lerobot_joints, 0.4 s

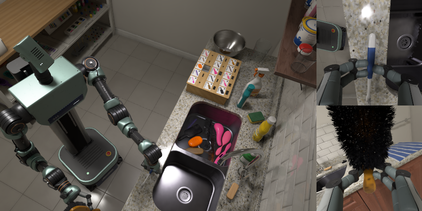R joints -6 11 126 0 -35 119, 592 -269 1030, 100 0 -9, -2 -95 -30, 21, tips 0 -21 145, 12 19 146, -12 15 146. L joints 64 -13 41 -6 -105 -159, 672 100 942, 0 -1 -100, 98 18 -1, 7, tips 0 15 130, 12 -9 130, -12 -9 130. Torso joints 687. Base. Camera 917 -201 2193, -33 44 -84, 76 65 4
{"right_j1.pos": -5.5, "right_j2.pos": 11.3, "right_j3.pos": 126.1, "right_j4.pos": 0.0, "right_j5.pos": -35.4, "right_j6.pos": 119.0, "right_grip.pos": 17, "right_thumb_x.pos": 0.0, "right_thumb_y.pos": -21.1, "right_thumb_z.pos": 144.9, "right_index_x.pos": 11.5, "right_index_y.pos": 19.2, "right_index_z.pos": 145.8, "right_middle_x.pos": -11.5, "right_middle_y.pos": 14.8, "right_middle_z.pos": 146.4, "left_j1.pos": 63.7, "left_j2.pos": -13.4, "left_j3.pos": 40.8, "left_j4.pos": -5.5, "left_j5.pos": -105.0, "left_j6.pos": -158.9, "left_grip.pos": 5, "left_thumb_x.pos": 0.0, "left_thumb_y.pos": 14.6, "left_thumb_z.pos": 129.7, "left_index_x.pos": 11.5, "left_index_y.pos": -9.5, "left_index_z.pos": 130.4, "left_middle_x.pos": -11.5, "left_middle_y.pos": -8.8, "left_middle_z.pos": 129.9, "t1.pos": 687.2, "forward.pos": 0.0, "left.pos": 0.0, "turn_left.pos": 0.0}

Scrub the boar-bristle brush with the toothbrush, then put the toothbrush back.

{"right_j1.pos": -5.5, "right_j2.pos": 11.2, "right_j3.pos": 126.1, "right_j4.pos": 0.1, "right_j5.pos": -35.6, "right_j6.pos": 118.8, "right_grip.pos": 5, "right_thumb_x.pos": 0.0, "right_thumb_y.pos": 8.1, "right_thumb_z.pos": 131.0, "right_index_x.pos": 11.5, "right_index_y.pos": -2.7, "right_index_z.pos": 136.6, "right_middle_x.pos": -11.5, "right_middle_y.pos": -9.7, "right_middle_z.pos": 135.0, "left_j1.pos": 62.1, "left_j2.pos": -13.4, "left_j3.pos": 39.1, "left_j4.pos": -6.0, "left_j5.pos": -101.5, "left_j6.pos": -158.8, "left_grip.pos": 0, "left_thumb_x.pos": 0.0, "left_thumb_y.pos": 0.3, "left_thumb_z.pos": 119.8, "left_index_x.pos": 11.5, "left_index_y.pos": 1.3, "left_index_z.pos": 124.8, "left_middle_x.pos": -11.5, "left_middle_y.pos": 2.2, "left_middle_z.pos": 122.9, "t1.pos": 687.2, "forward.pos": 0.1, "left.pos": 0.0, "turn_left.pos": 0.0}
